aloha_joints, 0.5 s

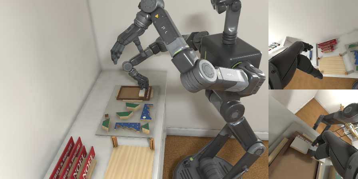R joints 58 60 -80 67 101 -100 -153, 343 -453 61, 1 3 -100, -93 38 0, 4, tips 15 35 124, 15 62 125, 7 45 62, -10 42 56, -22 42 51. L joints 113 20 -57 74 68 -112 46, 502 108 620, 0 0 -100, -100 0 0, 96, tips 15 12 123, 21 -106 124, 4 -106 125, -13 -107 122, -28 -104 102. Torso joints 387. Base. Camera 616 958 1040, -12 -82 -56, -98 20 -9
[1.980, 0.341, -0.996, 1.291, 1.191, -1.962, 0.809, 1.00, 0.015, 0.012, 0.123, 0.021, -0.106, 0.124, 0.004, -0.106, 0.125, -0.013, -0.107, 0.122, -0.028, -0.104, 0.102, 1.011, 1.053, -1.395, 1.175, 1.764, -1.739, -2.679, 0.04, 0.015, 0.035, 0.124, 0.015, 0.062, 0.125, 0.007, 0.045, 0.062, -0.010, 0.042, 0.056, -0.022, 0.042, 0.051, 0.387, 0.000, 0.000, 0.000]

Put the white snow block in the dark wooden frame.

[1.980, 0.341, -0.996, 1.290, 1.191, -1.962, 0.808, 1.00, 0.015, 0.012, 0.123, 0.021, -0.106, 0.124, 0.004, -0.106, 0.125, -0.013, -0.107, 0.122, -0.028, -0.104, 0.102, 1.038, 1.052, -1.447, 1.176, 1.778, -1.725, -2.694, 0.00, 0.016, 0.044, 0.122, 0.017, 0.053, 0.122, 0.007, 0.045, 0.062, -0.010, 0.042, 0.056, -0.021, 0.041, 0.051, 0.387, 0.000, 0.000, 0.000]
